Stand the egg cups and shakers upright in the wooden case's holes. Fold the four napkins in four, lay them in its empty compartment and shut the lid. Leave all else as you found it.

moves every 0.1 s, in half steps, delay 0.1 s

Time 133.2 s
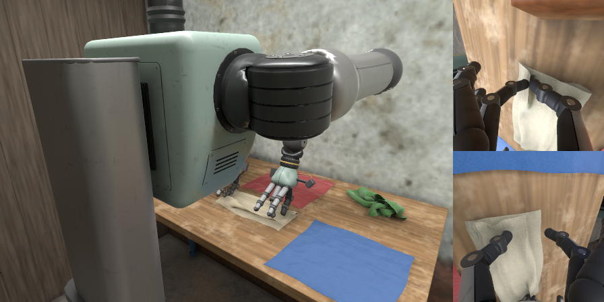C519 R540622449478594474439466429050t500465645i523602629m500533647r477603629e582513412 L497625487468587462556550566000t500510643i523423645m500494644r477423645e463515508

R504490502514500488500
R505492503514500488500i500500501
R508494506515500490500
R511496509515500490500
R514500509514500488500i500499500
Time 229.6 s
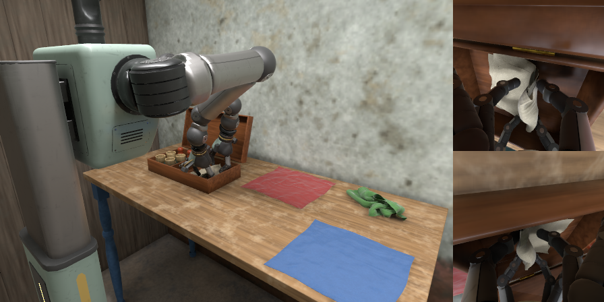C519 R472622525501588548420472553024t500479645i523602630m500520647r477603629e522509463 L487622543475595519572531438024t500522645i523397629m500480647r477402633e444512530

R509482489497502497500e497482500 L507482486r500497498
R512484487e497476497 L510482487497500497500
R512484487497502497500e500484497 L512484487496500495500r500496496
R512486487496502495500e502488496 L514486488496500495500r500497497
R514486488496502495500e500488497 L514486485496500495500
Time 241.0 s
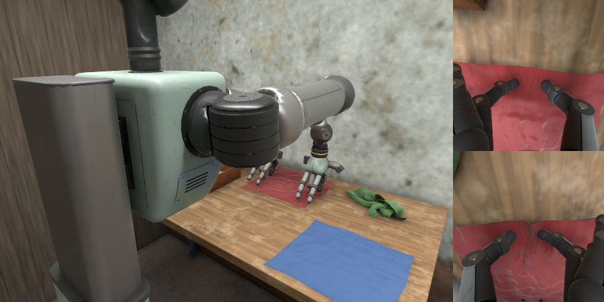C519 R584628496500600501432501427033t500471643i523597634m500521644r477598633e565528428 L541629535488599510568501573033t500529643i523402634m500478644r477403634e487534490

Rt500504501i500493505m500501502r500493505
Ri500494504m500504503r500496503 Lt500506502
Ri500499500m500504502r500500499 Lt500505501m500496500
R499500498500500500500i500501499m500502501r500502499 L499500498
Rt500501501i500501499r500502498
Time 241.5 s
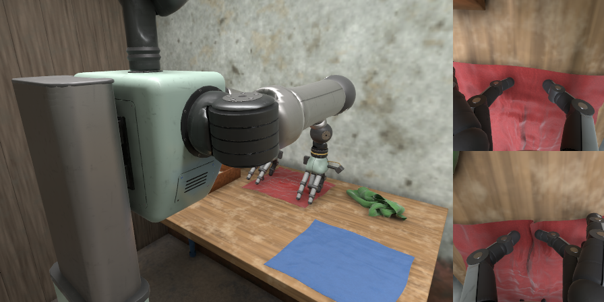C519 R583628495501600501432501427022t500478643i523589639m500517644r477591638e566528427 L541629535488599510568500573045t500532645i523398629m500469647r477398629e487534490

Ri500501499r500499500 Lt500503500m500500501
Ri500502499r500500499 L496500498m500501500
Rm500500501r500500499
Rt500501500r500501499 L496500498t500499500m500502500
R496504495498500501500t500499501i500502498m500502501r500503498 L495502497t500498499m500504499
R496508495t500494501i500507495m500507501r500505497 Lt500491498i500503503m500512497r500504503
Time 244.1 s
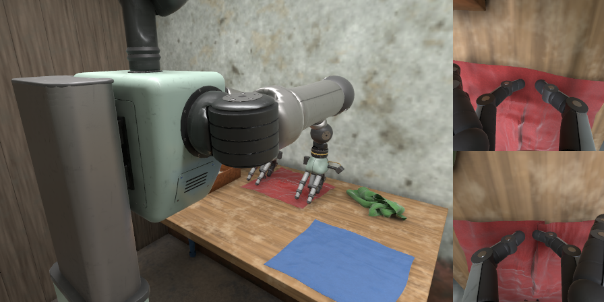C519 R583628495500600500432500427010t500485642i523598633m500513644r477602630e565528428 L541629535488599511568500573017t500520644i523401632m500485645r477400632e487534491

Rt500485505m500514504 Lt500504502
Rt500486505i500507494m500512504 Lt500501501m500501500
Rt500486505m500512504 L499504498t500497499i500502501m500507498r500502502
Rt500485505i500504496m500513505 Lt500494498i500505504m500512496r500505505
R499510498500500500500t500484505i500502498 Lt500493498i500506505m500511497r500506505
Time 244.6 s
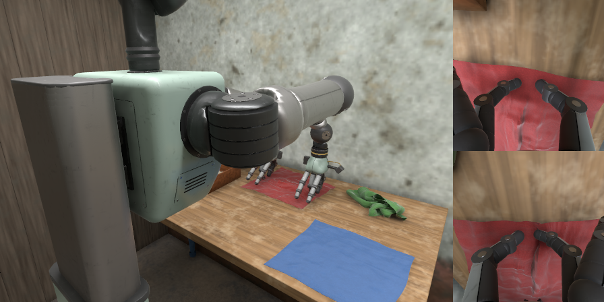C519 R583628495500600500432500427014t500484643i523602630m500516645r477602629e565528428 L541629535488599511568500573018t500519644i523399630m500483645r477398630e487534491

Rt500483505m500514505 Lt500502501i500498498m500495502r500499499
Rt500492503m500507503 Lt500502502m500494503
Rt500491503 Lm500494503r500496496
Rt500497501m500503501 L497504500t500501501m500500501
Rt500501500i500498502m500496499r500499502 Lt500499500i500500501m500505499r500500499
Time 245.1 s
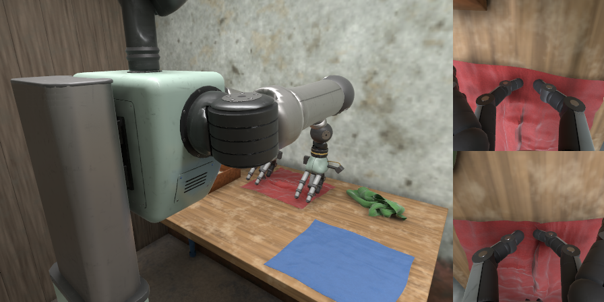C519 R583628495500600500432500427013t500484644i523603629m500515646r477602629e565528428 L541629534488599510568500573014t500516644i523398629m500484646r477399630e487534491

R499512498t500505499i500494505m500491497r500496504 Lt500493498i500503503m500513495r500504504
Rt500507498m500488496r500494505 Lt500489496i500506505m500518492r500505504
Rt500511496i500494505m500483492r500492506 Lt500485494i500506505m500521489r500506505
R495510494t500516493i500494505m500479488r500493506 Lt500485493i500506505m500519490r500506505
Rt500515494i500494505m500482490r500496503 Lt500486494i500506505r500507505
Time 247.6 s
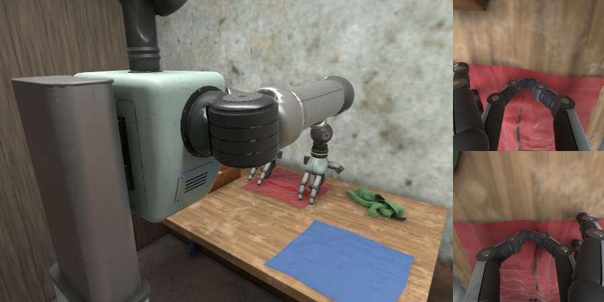C519 R584628495500600501432501427000t500491642i523578645m500503642r477578645e565528428 L541628535488599510568500573000t500506645i523410639m500495647r477412641e487534491

R496506495 L496504498
R496500495 L496498498
R496492495t500512494i500501499m500483490r500502499 L495490497t500482489i500500499m500529481r500498499
R495484494t500497500i500510494m500501499r500510495 L495480494t500500497i500493495m500508493r500494496
R494476492502500499500t500478503i500517490m500525504r500515492 L492476491500500497500t500520500i500489493m500480499r500491493
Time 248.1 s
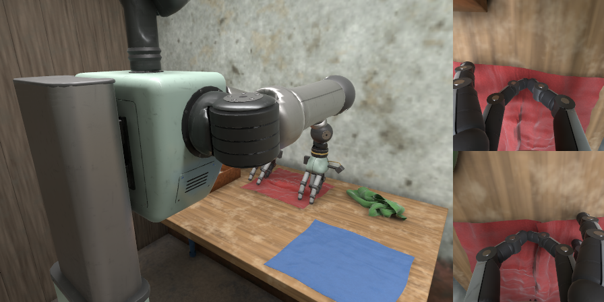C519 R583628495500600500432500427000t500491642i523578645m500503643r477579644e566528428 L541627535488599510568501573000t500506645i523415642m500495647r477410639e486533492

R491476492503500497500t500471503i500519488m500534504r500519488 L490480485500500494500t500532500i500487491m500469500r500490492
R487480490505500496500t500474502i500516489m500531503r500516489 L489482481502500493500i500489491m500469501r500491493
R484486490r500511492 L490488479500500494500t500520500i500492493
R485492492503500497500i500505496m500507500 L492494481500500494500
R488502492 L491502484r500497497
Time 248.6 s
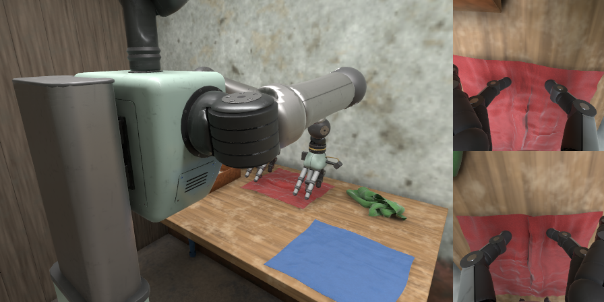C519 R581623493502600503432503427056t500463645i523601630m500537646r477602630e570523423 L539623530493599511568497573055t500536645i523399630m500464647r477400632e479524500

R491506492r500501499 L492504488r500497497
Lr500497497
Lr500496496
hold
Lr500497498
hold
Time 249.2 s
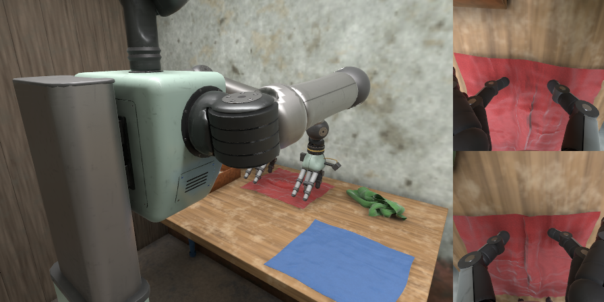C519 R579624492502600503432504427059t500461645i523602630m500538647r477601630e571523422 L539623529494599511568496573059t500539645i523398629m500462647r477400632e477522502

hold
hold
hold
L496502498
R497498500
hold
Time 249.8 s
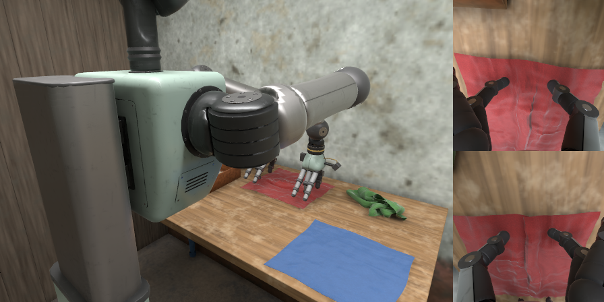C519 R579624492502600503432504427059t500461645i523602630m500538647r477601630e571523422 L538624529494599511568496573059t500539645i523398629m500462647r477398629e476523502

hold
hold
R500504500 L501502502
R501510502498500501500 L504508505498500501500
R501514502 L505512506
R501514502498500501500 L505512506498502501500
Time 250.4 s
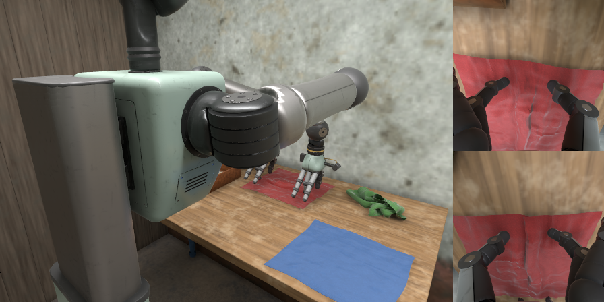C519 R579625493502600502432503427059t500461645i523602630m500538647r477601630e570524423 L539625529493599511568497573059t500539645i523398629m500462647r477398629e478524501

R500512500 L503512503
R499510498 L500510500
R499508498 L499508498
R499506498 L499508498
hold
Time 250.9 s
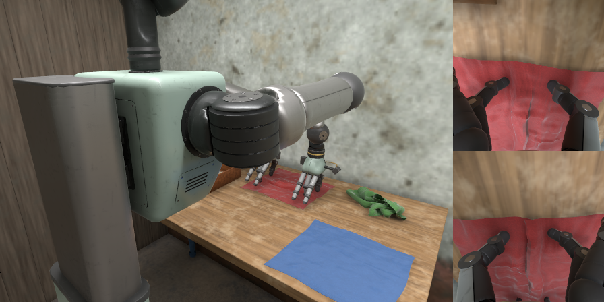C519 R580628493501600502432502427059t500461645i523602630m500538646r477601630e569526424 L540628530493599510569498573059t500539645i523398629m500462647r477398629e480527499

hold
Rm500501501
hold
Rt500502500m500499501 Lt500499500m500502501
Rt500503500m500496500r500501499 Lt500497500i500501501m500504500
Rt500501500m500499501 Lt500493499i500504503m500510499r500504503
Rt500501500 Lt500487498i500506505m500519497r500506505
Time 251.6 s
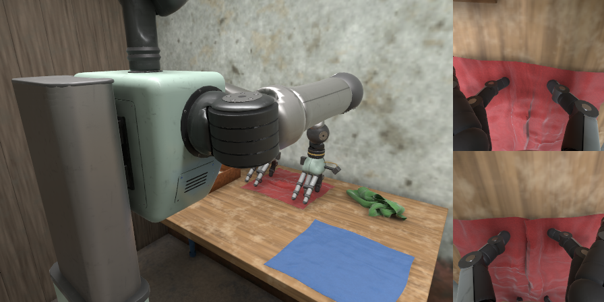C519 R580628493501600501432502427057t500462645i523602630m500537646r477601631e569526424 L540628530492599510569498573057t500538645i523398629m500463646r477398629e480528499

Rt500506499i500498501m500491499r500500499 Lt500483496i500506505m500524494r500506505
Rt500501500i500501500m500499501r500502498 Lt500502500i500497497m500495501r500497497
Rt500502500m500497500 Li500495496
R500504497t500499500m500500501r500503498
Rr500504496 Lt500505501m500492501
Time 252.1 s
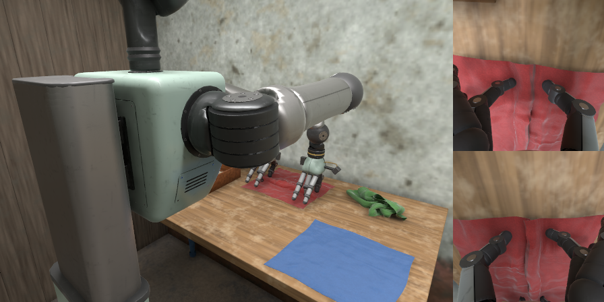C519 R580628493501600501432502427052t500465645i523602629m500534646r477600632e569526424 L540628530493599510569498573043t500532644i523399630m500471646r477399630e480528499

Rr500503497 Lm500494501
Rt500502500m500499501 Lt500500501m500498501
Rt500503500m500497501 Lt500499500
Rt500508499i500496503m500489499r500496504
Rt500513497i500494505m500481496r500494505 Lt500499500m500499501
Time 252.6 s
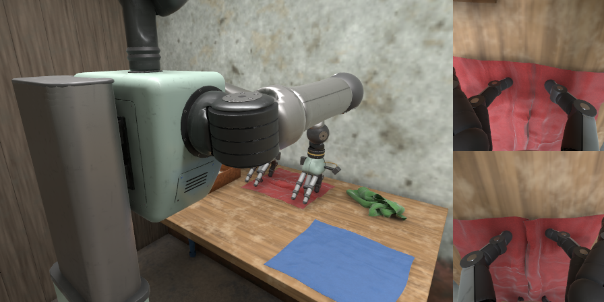C519 R580628493501600501432501427050t500466645i523602629m500533646r477603629e569526424 L540628530493599510569498573049t500535645i523397629m500468646r477398629e480528499

Rt500515497i500494505m500478495r500494505 Lt500498500m500501501
Ri500494505m500486497r500494505 Lm500503500
Rt500495502i500505496m500511504r500505496 Lt500494499i500503503m500510498r500501501
Rt500488503m500517505 Lt500490498i500506505m500516496r500503503
Rt500486503 Lt500489498i500506505m500515497r500506505
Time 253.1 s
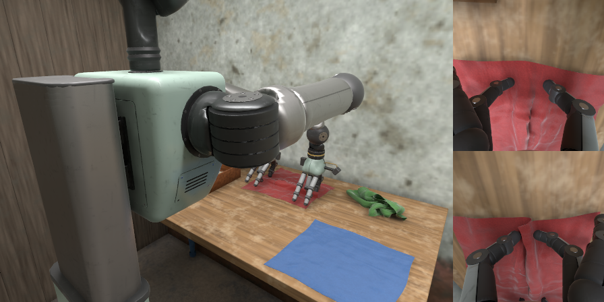C519 R580628493501600502432502427023t500477643i523598633m500518644r477599633e569527424 L540629530492599510569498573040t500531644i523399630m500473646r477398629e480528499

Rt500488502m500511502 Lt500502501i500498498m500494502r500499499
Rt500491502m500510502
Rt500494501m500510502 Lr500496497
Rm500509502 Lm500493501
Rt500499500 Lt500502500m500494501
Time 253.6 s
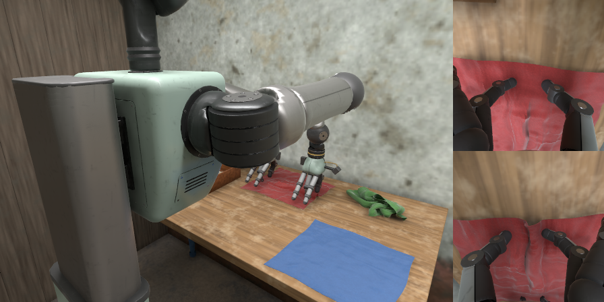C519 R580628493501600502432502427047t500464646i523602629m500528646r477602630e569526424 L540628530493599510569498573038t500530645i523399630m500474646r477398629e480528499

Rt500501500m500507502 Lm500494501
Rt500502500m500507502
Rt500503500 Lm500494501
Rt500504499m500507502
Rt500504499
Rt500504499
hold
Rt500501500
Rt500502500m500502501 Lt500498500m500499501
Rt500502500m500498500 Lm500502500
Rt500506499i500497503m500491499r500498501 Lt500494499i500502502m500509499r500503503
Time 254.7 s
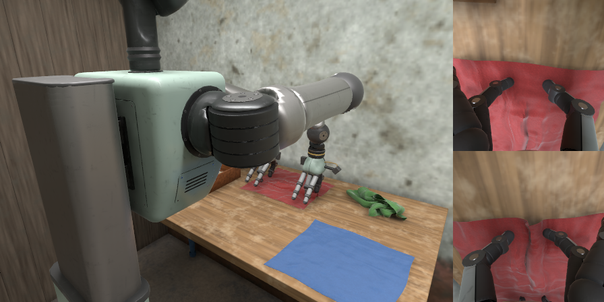C519 R580628493501600502432502427043t500469645i523602629m500530646r477602630e569526424 L540628530493599510569498573043t500531645i523398630m500470646r477397629e480528499

Rt500501500i500501500m500499500r500500499 Lt500490497i500506505m500515496r500506505
Rt500506499i500499501m500492499r500499500 Lt500490497m500515496r500506505
Rt500512497i500497503m500485496r500496503 Lt500490498i500506505m500512497r500506505
Rt500514496i500493505m500481494 Lt500504502i500495496m500492503r500495496
Rt500511498i500492506m500487497r500494505
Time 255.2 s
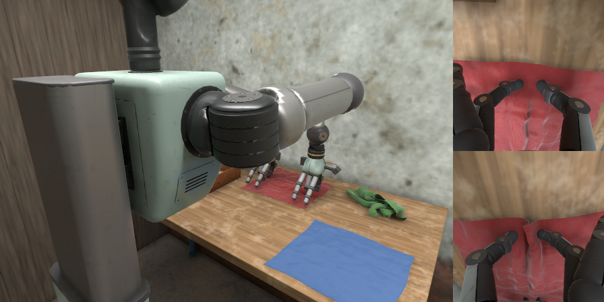C519 R580628493501600502432502427023t500477643i523600632m500517644r477599632e569526424 L540629530493599510569498573016t500520642i523404635m500486643r477403634e480528499

Rt500505500i500494505m500497501r500494505
Ri500493504m500503503r500493505 Lm500494502
Rt500500502i500493504m500504503r500493504 Lm500495501
Rt500499502i500497502m500504502r500493504
Ri500499500r500497502 Lm500496501
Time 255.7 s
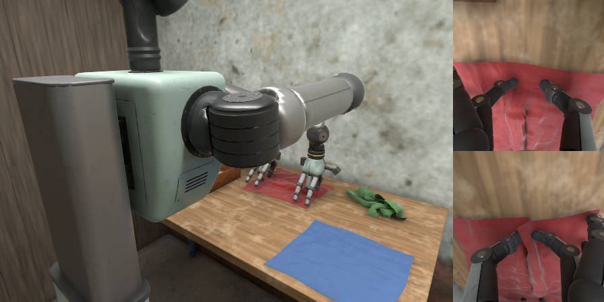C519 R580628493501600502432502427010t500484642i523589639m500512644r477590638e569526424 L540628530493599510569498573033t500527645i523398630m500476646r477398629e480528499

Ri500503498m500503501r500502499 Lm500496501
Rt500498501i500505497r500506497
Ri500506496m500503501r500506496 L497498497
Rt500495501i500507495m500505501r500507495 L497490497m500496501
Rt500494502i500509493m500506502r500509493 L497486500t500504500m500493501
Rt500493502i500509493m500507502r500509493 L497484500t500507500m500494500
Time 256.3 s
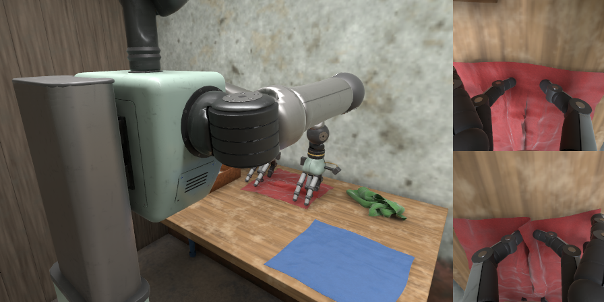C519 R580628493501600502432502427013t500484643i523594636m500515645r477594636e569526424 L540628530493599510569498573037t500527645i523398630m500472647r477397629e480527499

Rt500495502m500505502 L497488497500500497500t500510500m500493499
Rt500495501m500505502 L499492496502500496500t500512500m500492499
Rt500500501m500501501 L499498496502500496500t500510500m500492500
Rt500504499i500498501m500495499r500498502 L499498496502500496500t500507500
Rt500509497i500496504m500488496r500495504 L497498497502500496500m500497500
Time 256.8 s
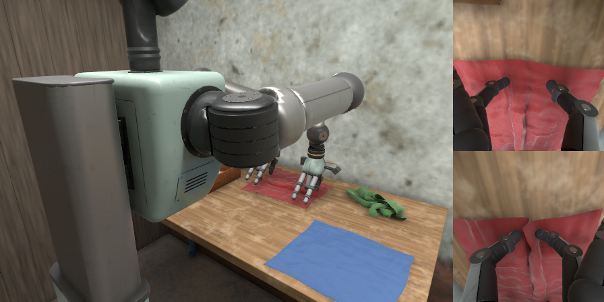C519 R580628493501600502432502427020t500480645i523603629m500518646r477602629e569526424 L540625529495599511569496573059t500539645i523398630m500462647r477397629e477525501

Rt500515494i500494505m500479491r500494505 L497498497500500497500
Rt500518493i500494505m500475488r500494505 L497498497500500497500
Ri500494505m500482491r500494505 L497498497500500497500
Rt500511496i500494505m500486494r500494505 L497498497500500497500
Rt500510497i500493505m500489496r500493505
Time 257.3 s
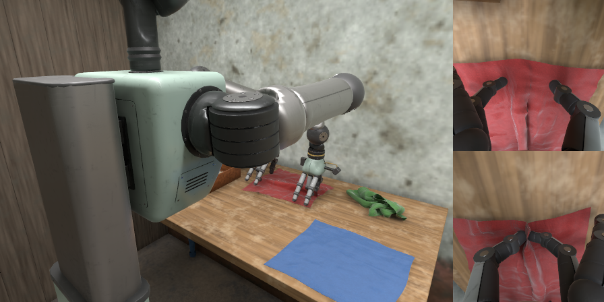C519 R580628493501600502432502427000t500489642i523596635m500506642r477596635e569526424 L540625529498599511568493573065t500542645i523398630m500459647r477397629e475523504

Rt500508498m500491497
Rt500506498m500493498
Rt500504499i500496502m500496499r500498501
Rt500503500i500496502m500499501r500498501
Rt500501500m500501501 L499502498
Rm500502501 L499506498
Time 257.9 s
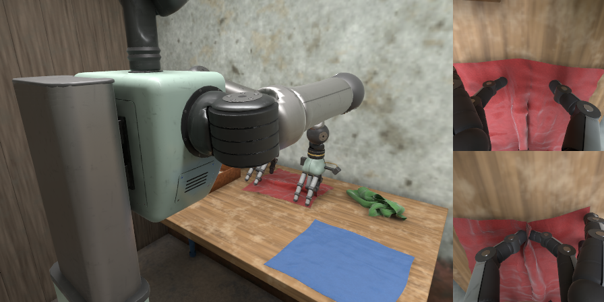C519 R580628493501600502432502427000t500489643i523586642m500507644r477587641e569526424 L540625529499599511568493573065t500542645i523398630m500459647r477397629e474523504

Rt500500501i500501499m500502501r500501499 L499508498
Rt500499501i500505497m500502501r500503498 L499508498
Rt500498501i500507495m500502501r500505496 L499508498
Ri500508495m500502501r500507495 L499510498
Rt500498501i500507495m500502501r500507495 L499508498
